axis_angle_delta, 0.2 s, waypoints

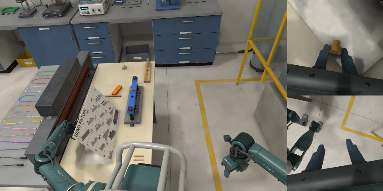R 339 -291 214, -2 0 -100, 64 -77 -2, 50. L 534 537 26, 35 -30 -88, -64 -77 1, 28. Base. Camera -161 -89 1099, 71 22 -67, 22 -97 -9

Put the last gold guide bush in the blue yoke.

right position: 0.0 0.0 0.0
left position: -0.4 0.5 1.2; rotation: 0.60 -0.18 -0.78 2.2; gripper: 0.0
base: 0.0 0.0 0.0
